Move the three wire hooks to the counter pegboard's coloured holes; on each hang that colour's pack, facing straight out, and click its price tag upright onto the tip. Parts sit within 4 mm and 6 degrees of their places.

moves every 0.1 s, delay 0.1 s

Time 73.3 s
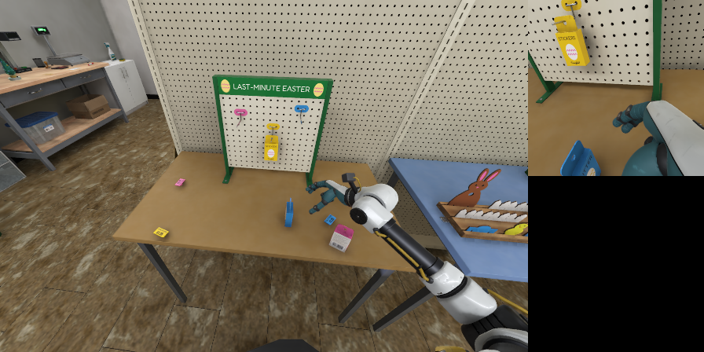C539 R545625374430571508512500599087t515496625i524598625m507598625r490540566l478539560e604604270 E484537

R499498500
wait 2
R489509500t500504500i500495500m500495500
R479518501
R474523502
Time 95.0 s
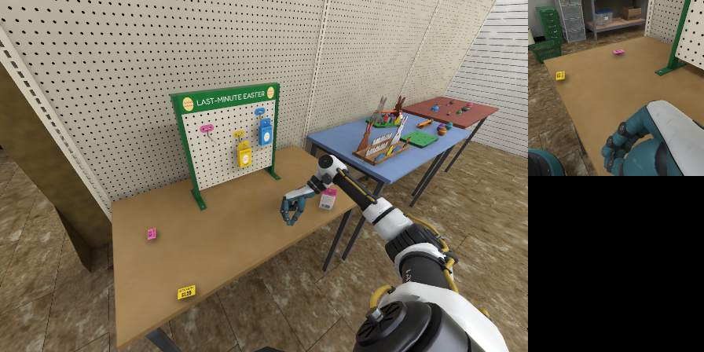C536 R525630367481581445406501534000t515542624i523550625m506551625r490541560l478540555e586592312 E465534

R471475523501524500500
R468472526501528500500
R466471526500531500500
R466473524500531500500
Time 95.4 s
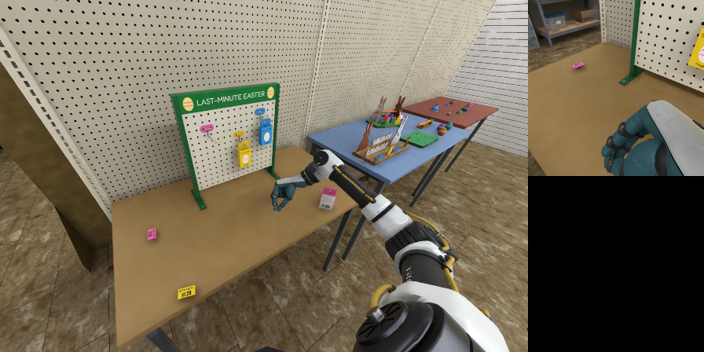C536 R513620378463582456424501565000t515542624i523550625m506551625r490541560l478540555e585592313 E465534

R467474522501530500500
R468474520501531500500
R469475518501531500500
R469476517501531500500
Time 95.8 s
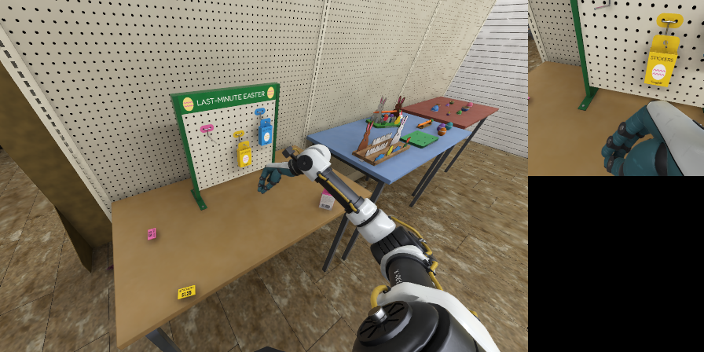C536 R500610388448582475458501591000t515542624i523550625m506551625r490541560l478540555e574603315 E465534

R470478515500531500500
R471479513500531500500
R473481511500531499500
R474481509500531499500
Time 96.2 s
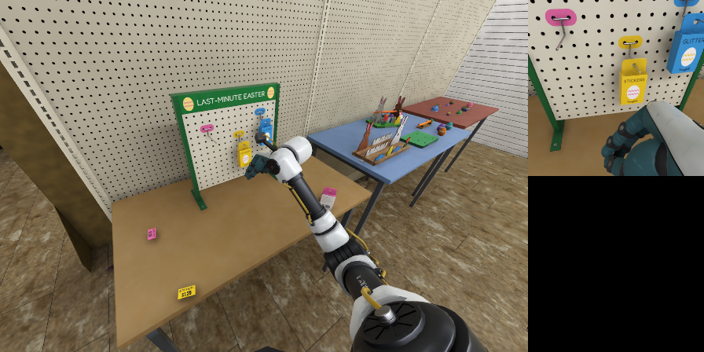C536 R488601396442581500500500600000t515542624i523550625m506551625r490541560l478540555e542615316 E465534

R475483506500531499500
R475484504500531499500
R476486502500531499500
R477486501500531499500
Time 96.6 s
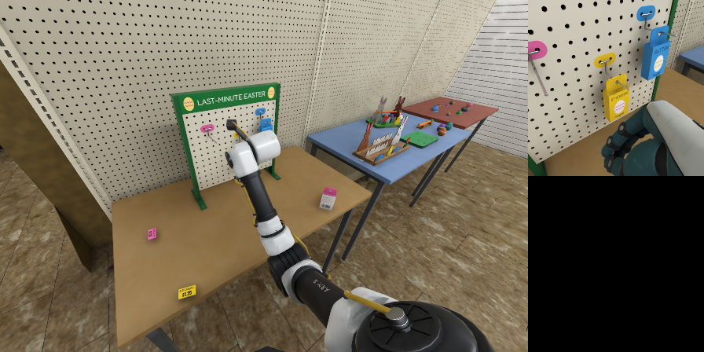C536 R479594400447581524542500591000t515542624i523550625m506551625r490541560l478540555e509613312 E465534

R479488499500529499500
R481490498499526499500
R484492499500522499500
R485492502500519499500
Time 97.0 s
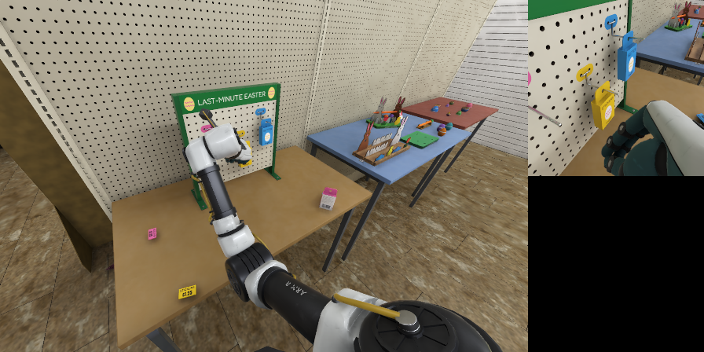C536 R471590401461582542574501567000t515542624i523550625m506551625r490541560l478540555e491605309 E465534

R485495509500513500500
R484497514500507500500
R490500511
R496499503
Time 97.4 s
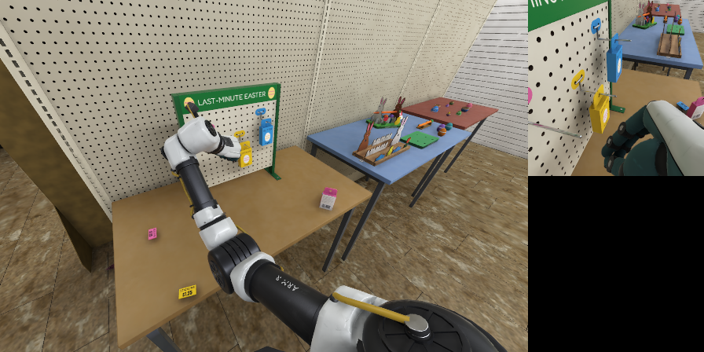C536 R466589406469582548584500554000t515542624i523550625m506551625r490541560l478540555e487597311 E465534

hold
hold
hold
B500497500
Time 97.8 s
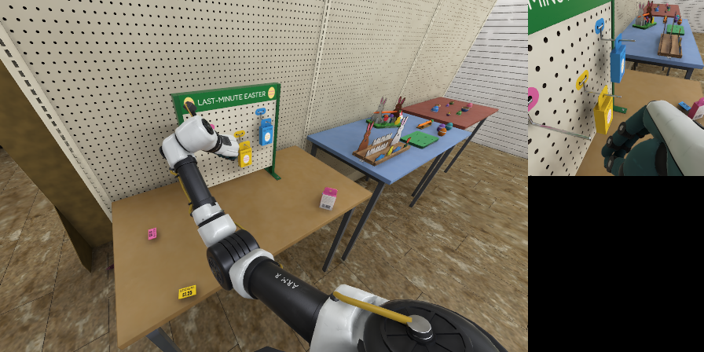C536 R465589406469582548584500554000t515542624i523550625m506551625r490541560l478540555e487598311 E465534

B500489499
B500478499
B500467498
B501459498
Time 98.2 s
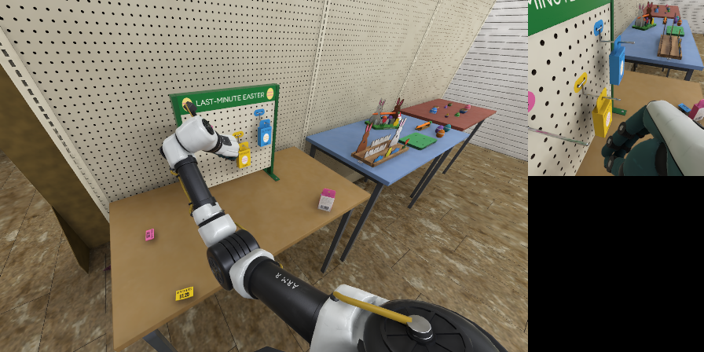C536 R466589407469582548584500555000t515542624i523550625m506551625r490541560l478540555e491598313 E465534

B501452498
B501448498
B500446497
R499497498 B500447497
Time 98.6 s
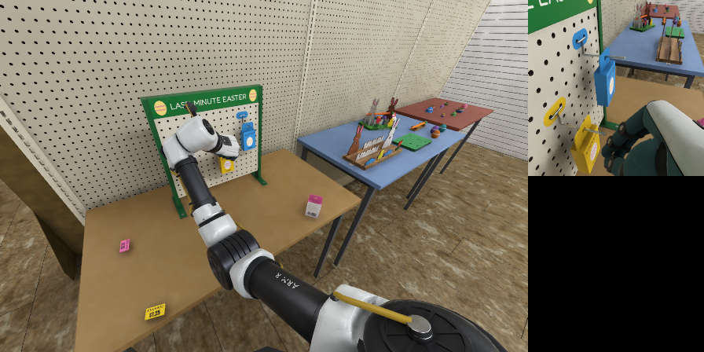C536 R466589406469582548584500555000t515542624i523550625m506551625r490541560l478540555e490598313 E465534

B500453497
B501459498
B500468498
B500478499
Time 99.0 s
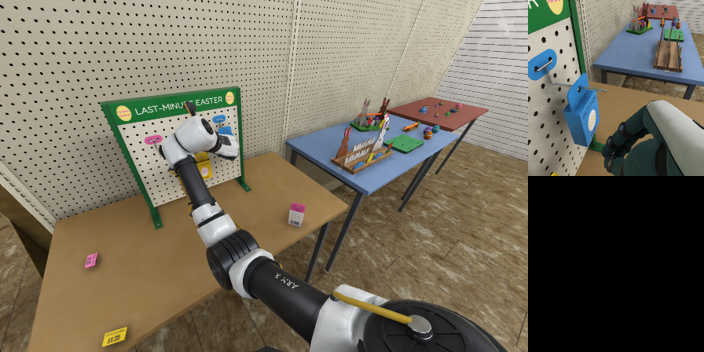C537 R465589406468582548584500555000t515542624i523550625m506551625r490541560l478540555e487597311 E465534

B500490499
hold
hold
hold
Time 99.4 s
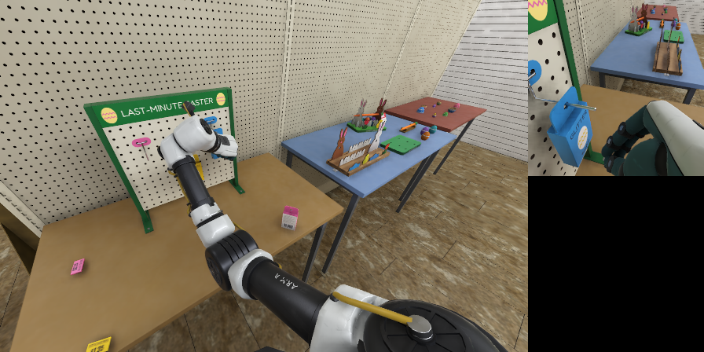C536 R464589406469582548584500555000t515542624i523550625m506551625r490541560l478540555e486597310 E465534

hold
hold
hold
hold
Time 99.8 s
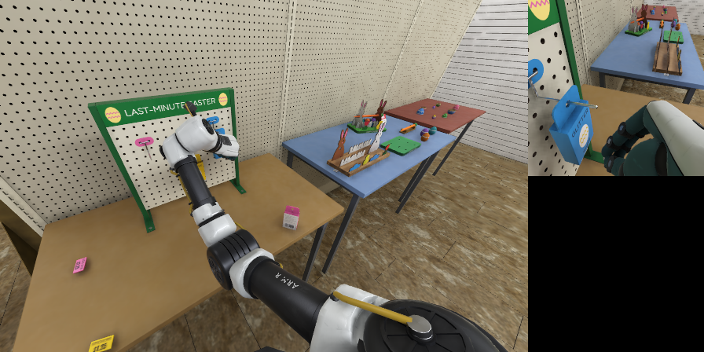C536 R465589407469582548584500555000t515542624i523550625m506551625r490541560l478540555e487597311 E465534

hold
hold
hold
E506502
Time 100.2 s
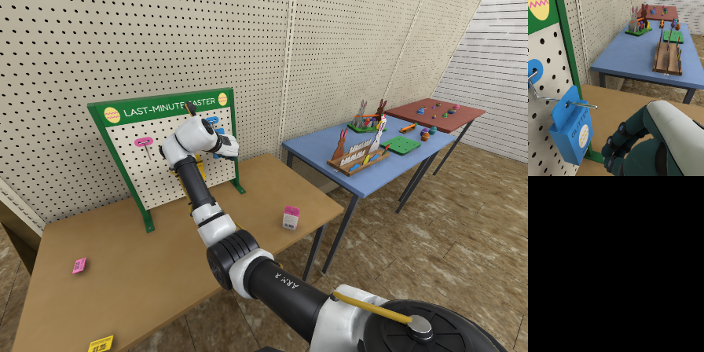C536 R465589406469582548584500555000t515542624i523550625m506551625r490541560l478540555e487597311 E465534

E526506
E553511
E573515
E572515
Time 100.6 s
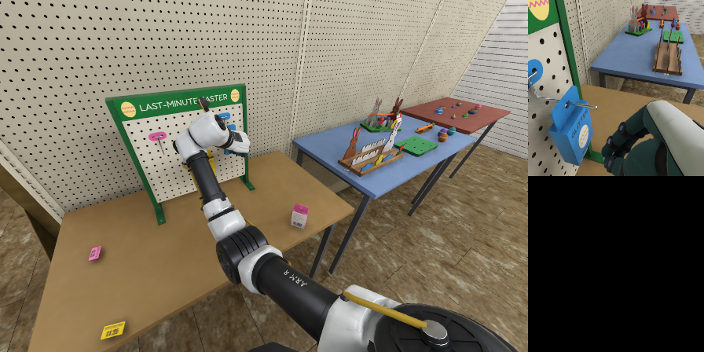C538 R488588410475582552590500543000t515542624i523550625m506551625r490541560l478540555e497597312 E473536

E550510
hold
hold
hold
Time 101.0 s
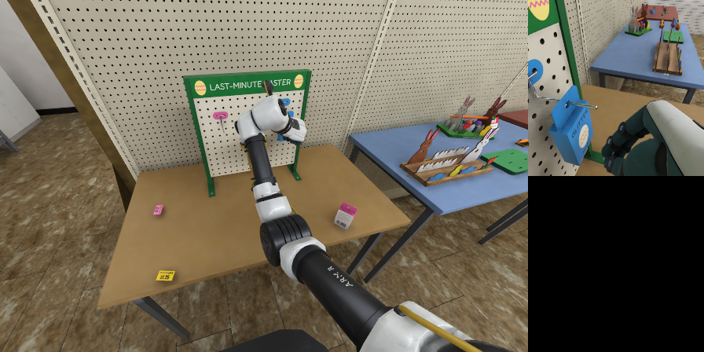C541 R526587408487582556597500523000t515542624i523550625m506551625r490541560l478540555e514596311 E485538

hold
hold
hold
R505501496500495499500t500503499i500498499
R510503493500490499500t500491502i502510502m500510502r500500502l501500501
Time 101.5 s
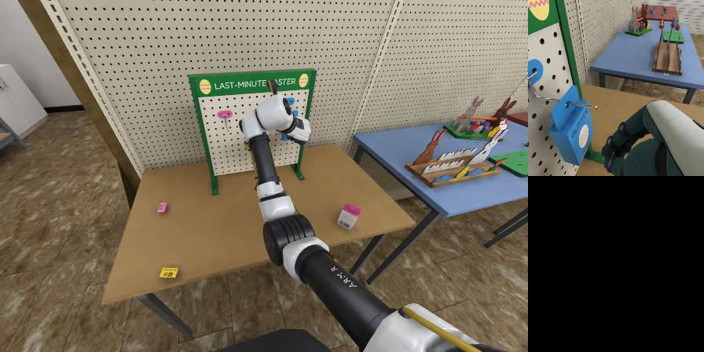C541 R527588408486582556597500525000t515542624i524550625m506551625r490541560l478540555e515597311 E485538

R515506491500486499500t500470503i503529503m501529503r499500503l501499502
R516506490500485499500t500457501i501540502m501541501r499500504l501498503
R516506490500484499500t500463498i500532499m500532499l500499503
R516506490500484499500t500478497i497522497m499521497r500500502
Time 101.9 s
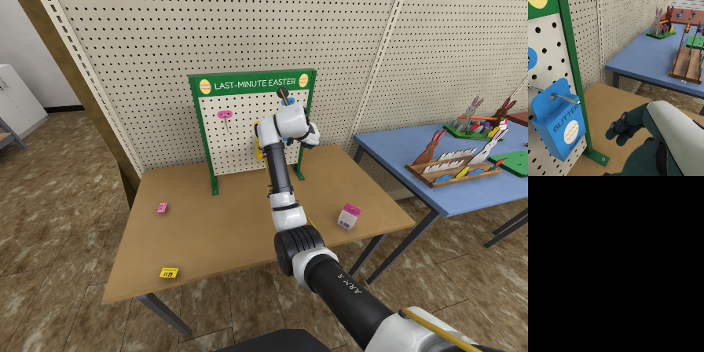C541 R533591404476582551590499544069t515504626i526587628m507589627r490541564l479539558e523605308 E485538

R516506490500484498500r500500502
R515506490499484498500l500500501
R515506491499484499500t500499500r500499501
R516506491500484499500
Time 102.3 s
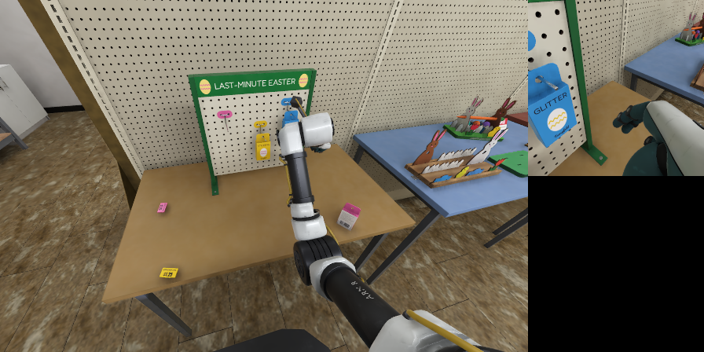C541 R540594401466583544577497564087t515495624i523597626m506598625r490541566l478539560e536611306 E485538

R516506490500484499500
R516506490500484499500
R516506490500484499500
R515506491500484499500
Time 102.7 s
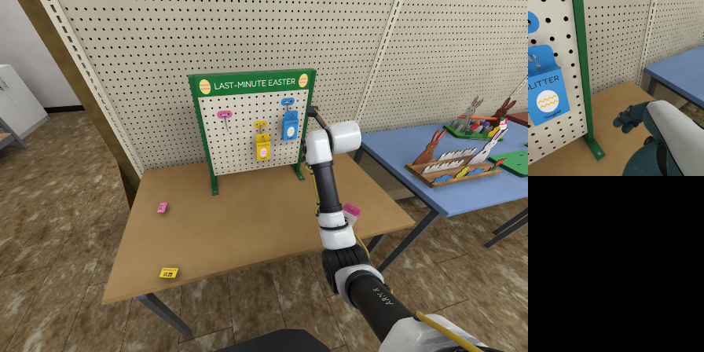C541 R546598397459584535561496579087t515495624i523598626m506598625r490540566l478539560e554614302 E485538

R515506491500484499500
R515506491500484499500
R515506490499484499500
R515506490499484499500
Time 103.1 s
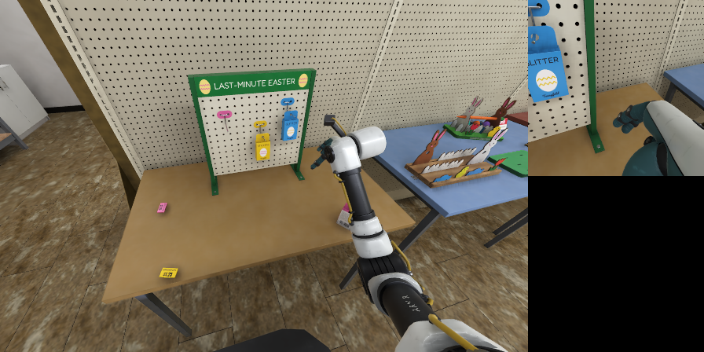C541 R552601393453585525541496591087t515495624i523598626m506598625r490540566l478539560e573612296 E485538

R515506491500484499500
R515506491500483499500
R514506491500483499500
R514506491500484499500
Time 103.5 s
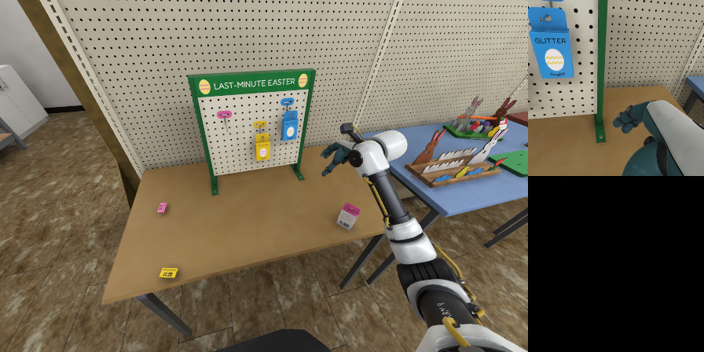C541 R558604389450586513518496598087t515495624i523598626m506598625r490540566l478539560e590605290 E485538

R515506491500484499500
R515505491500484499500
R515506491500484499500
R514506491500485499500
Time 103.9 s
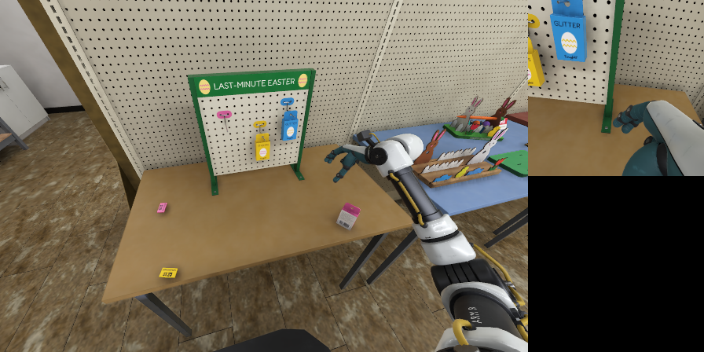C541 R564608386450587501495496600087t515495624i523598626m506598625r490540566l478539560e600597286 E485538

R514506491500484499500
R514506491499484498500
R514506491499484498500
R515506491500484499500
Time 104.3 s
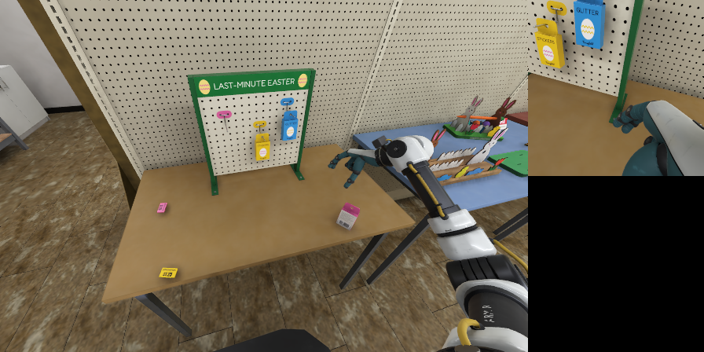C541 R570611382453588490473497596087t515495624i523598626m506598625r490540566l478539560e603593286 E485538

R515506491500484499500
R514506490500484499500
R513506490500484498500
R514506491500484498500
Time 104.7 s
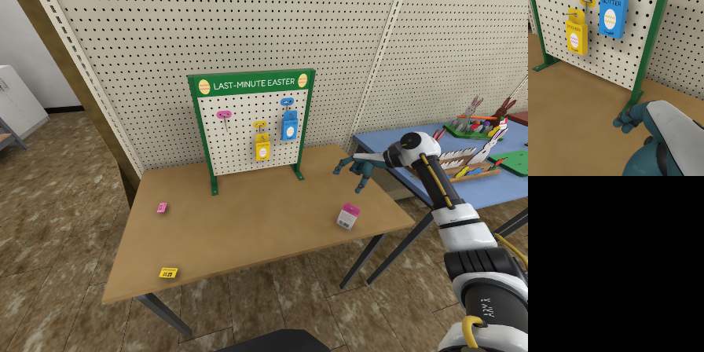C541 R577614378458588480452497588087t515495624i523598626m506598625r490540566l478539560e601591290 E485538

R514506491500484498500
R513506490499484499500
R513506490499484499500
R512505491500485499500
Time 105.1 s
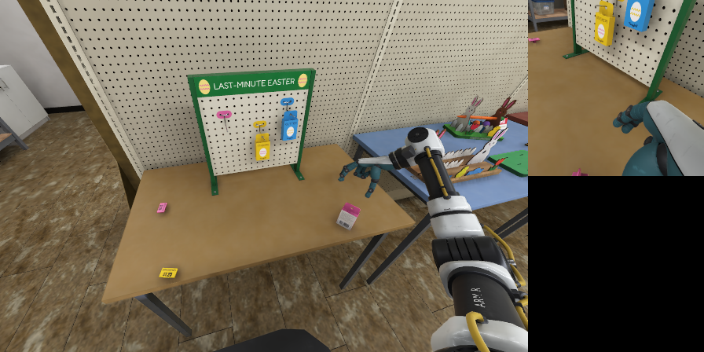C541 R583618374465589470434499575087t515495624i523598626m506598625r490540566l478539560e597590296 E485538

R510504492500488498500
R507503493500491498500
R503501495500494499500
hold
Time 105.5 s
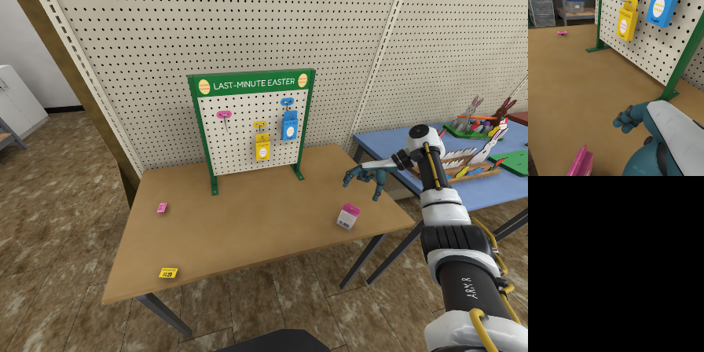C541 R587620372470589466424500565087t515495624i523598626m506598625r490540566l478539560e593588301 E485538

hold
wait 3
R499497498
hold
hold
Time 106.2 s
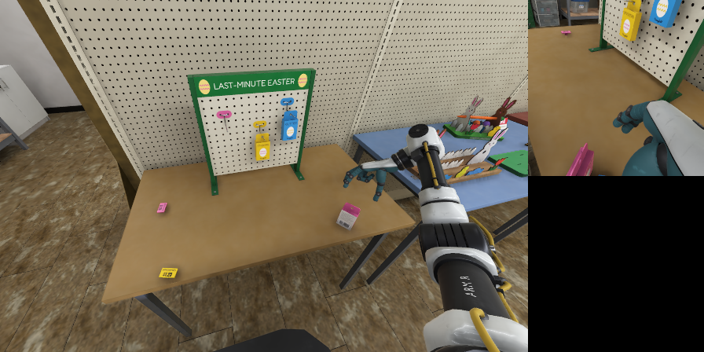C541 R587620372471589465423500564087t515495624i523598626m506598625r490540566l478539560e593588301 E485538

hold
R495510493t500506500i500496500m500495500
R491523488
R489530486500499500500i500496500m500495500
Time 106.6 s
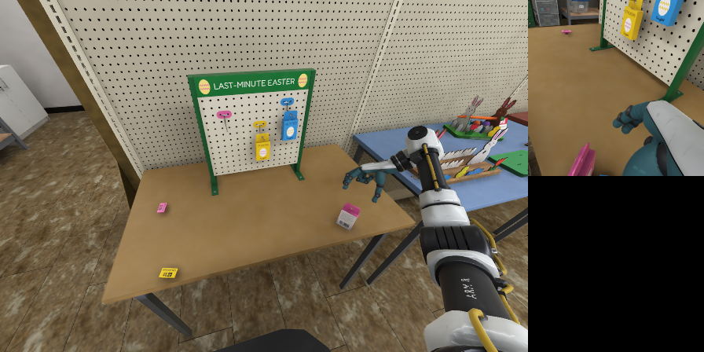C541 R585624370471589465423500564079t515500624i523594626m506594625r490540566l478539560e595591298 E485538

R490527487t500505500i500496500m500495500
R491524488t500505500i500496500m500495500
R492521489t500505500i500496500m500495500
R492519490t500505500i500496500m500495500
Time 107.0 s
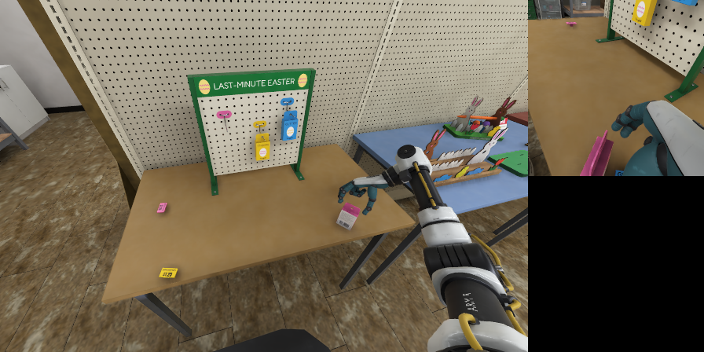C541 R582635366471589465423500564069t515505624i523590626m506589625r490540566l478539560e596596292 E485538

R493518491t500505500i500496500m500495500
R495510494t500505500i500496500m500495500
Rt500504500i500496500m500495500
R499498498t500504500i500496500m500495500
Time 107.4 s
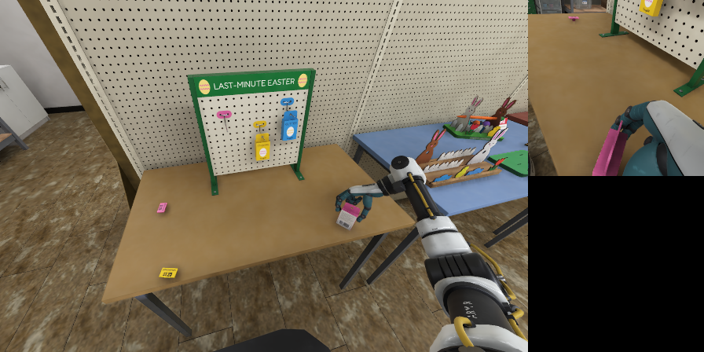C541 R580641364471589465423500564058t515511624i523585626m506583625r490540566l478539560e597598289 E485538

Rt500504500i500496500m500495500
Rt500499500i500495500m501500500
R499498499i501495500m500501500
Ri500495500
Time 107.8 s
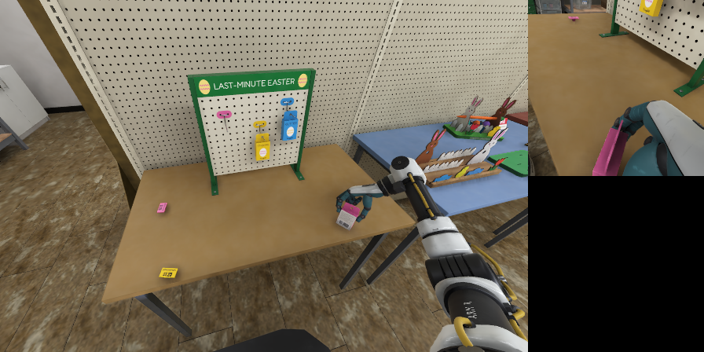C541 R580641364471589465423500564055t515510624i523580626m507581625r490540566l478539560e597598289 E485538

R499496499t500504500i500500499m500498500
R499487499t500510499i500499499m500495499r500501498l501501498
R499477499t501514499i500497500m500494499r500500497
R500473498i499495500m500494499l501501497
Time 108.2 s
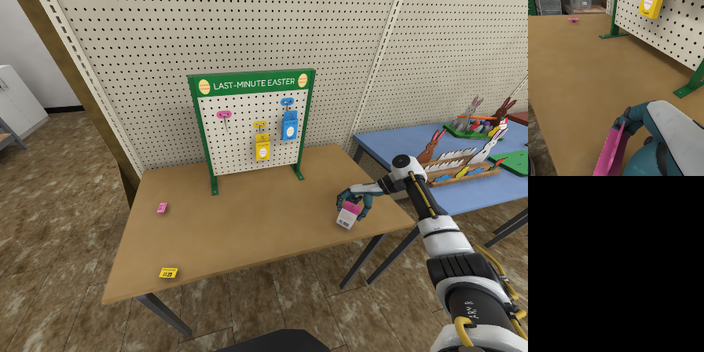C541 R580637364471589465423500564053t515513624i524580625m506580625r490540564l479539558e598597289 E485538

R499476498t501512499i499493500m500493499r500500497
R499485498r500500497l501500498
Rl500500498
Rr500500497l500500498
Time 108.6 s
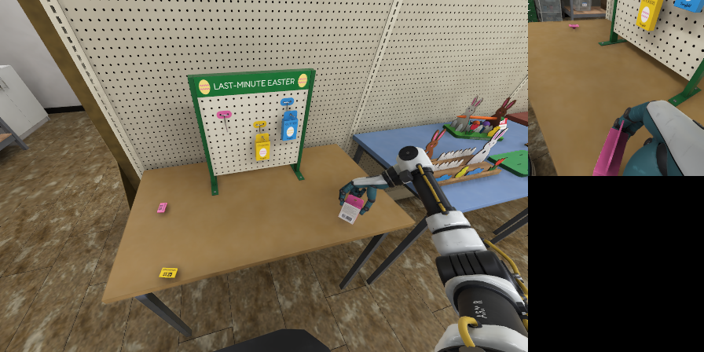C541 R580631364471589465423500564052t515513624i523579625m506579625r490540561l479540555e600594289 E485538

hold
Rr500501497l500501498
B500503500
B500514500
Rr500501498l500501498 B500528500
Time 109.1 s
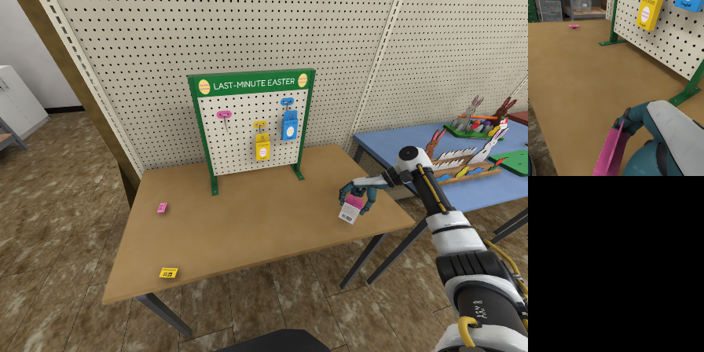C541 R579631363471589465423500564052t515513624i523579625m506579625r490541558l478541553e598594288 E485538

B500542500
R494495497500500499500 B500552500
Rr500501499 B500558500
B500561501
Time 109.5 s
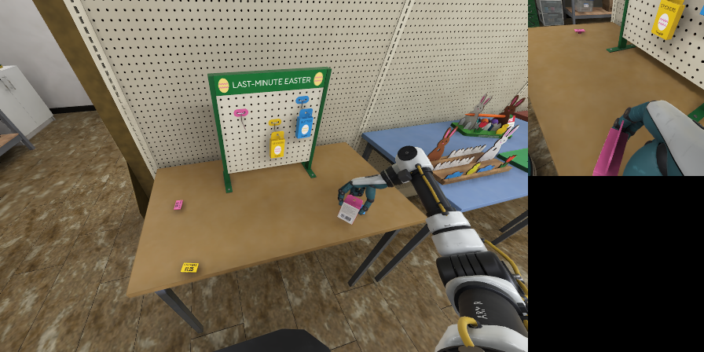C541 R579630363471589465423500564052t515513624i523579625m506579625r490542556l478542551e600595288 E485538

B500559501
B500552500
B500543500
B500530500
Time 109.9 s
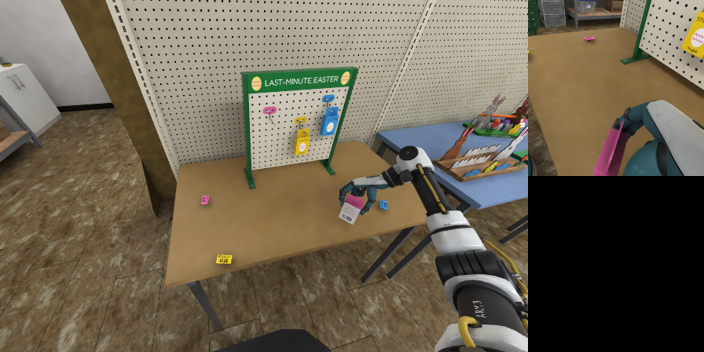C541 R581630364471589465423500564052t515513624i523579625m506579625r490542556l478542551e602595289 E485538

B500515500
hold
hold
hold
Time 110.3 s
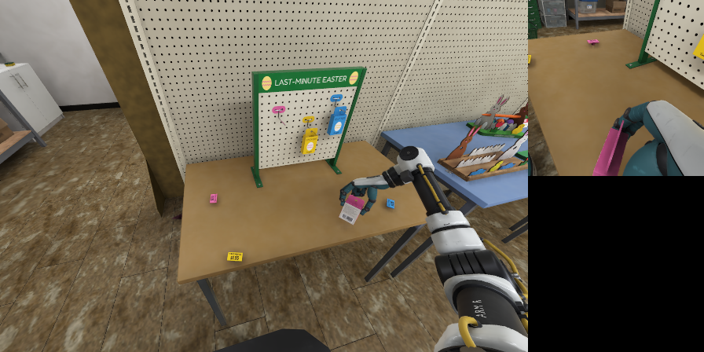C541 R581631364471589465423500564052t515513624i523579625m506579625r490542556l478542551e600595289 E485538

hold
hold
hold
hold
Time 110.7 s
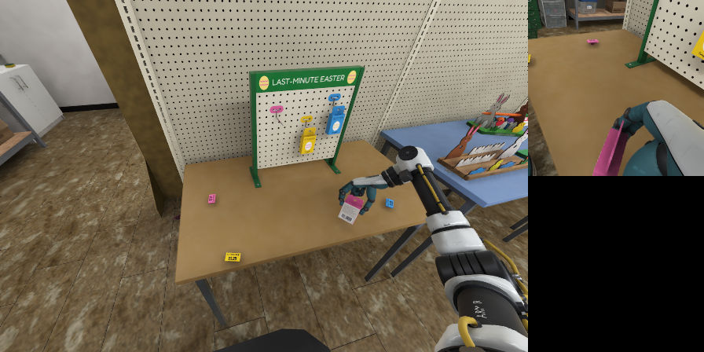C541 R580631364471589465423500564052t515513624i523579625m506579625r490542556l478542551e600595289 E485538

hold
hold
hold
E497500
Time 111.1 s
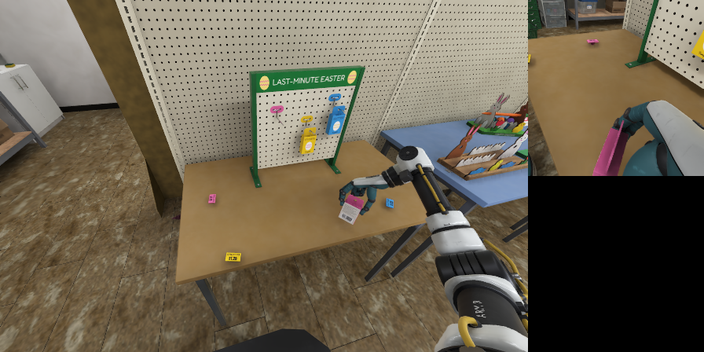C541 R580631364471589465423500564052t515513624i523579625m506579625r490542556l478542551e600595289 E485538

E479496
E453490
E431485
E428485
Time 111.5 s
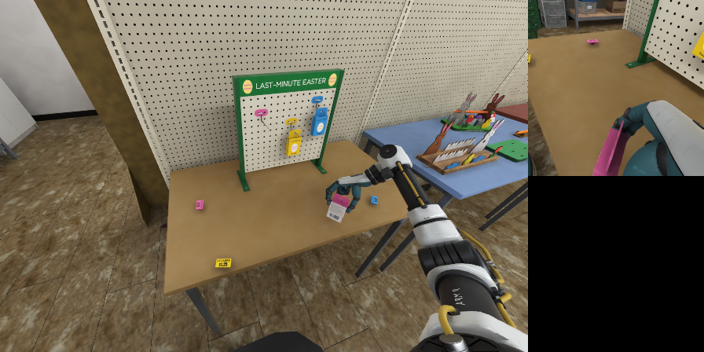C539 R559631374477589461414500551052t515513624i523579625m506579625r490542556l478542551e590595303 E477537

E448489
hold
hold
hold
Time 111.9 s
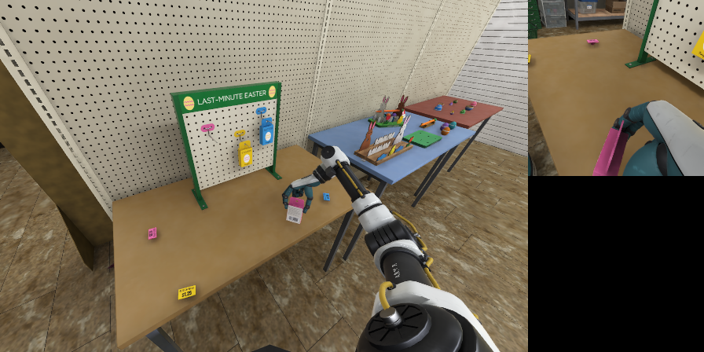C537 R533632382484589457406500535052t515513624i523579625m506579625r490542556l478542551e576596318 E466534

hold
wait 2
R495495499500504500500
R491491501500509500500
R486488502500515500500
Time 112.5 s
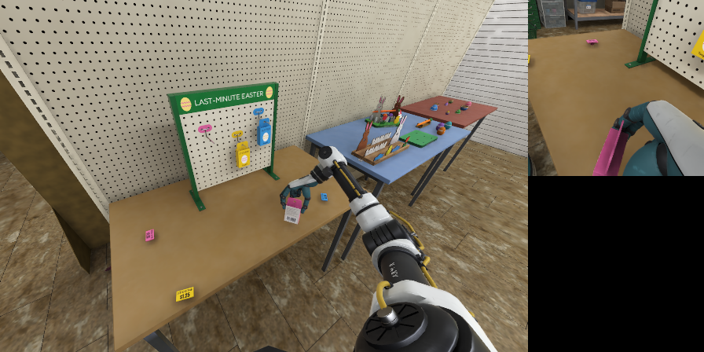C537 R531631382483589458408500538052t515513624i523579625m506579625r490542556l478542551e577596317 E466534

R483485503501519500500
R478483503501523500500
R474480504500526500500
R470478505500528500500
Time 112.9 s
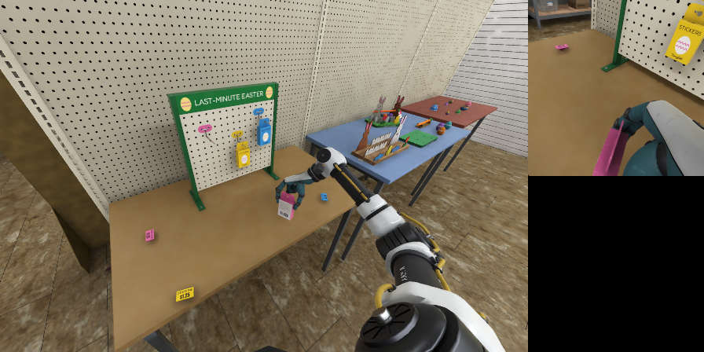C537 R523626385472589465422500563051t515513624i523579625m506579625r490542556l478542551e585593313 E466534

R469478505500529500500
R469478505500530500500
R469478505500530501500
R469478505501530501500
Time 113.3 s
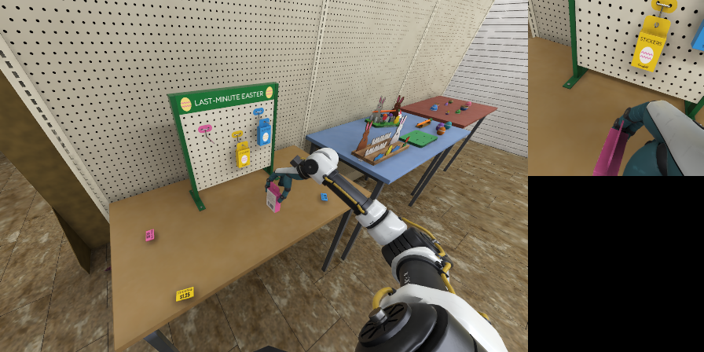C537 R511617388461589479453501589051t515513624i523579625m506579625r490542556l478542551e581600311 E466534

R470478505501529500500
R469478506500530500500
R468478506500530500500
R468479505500530500500
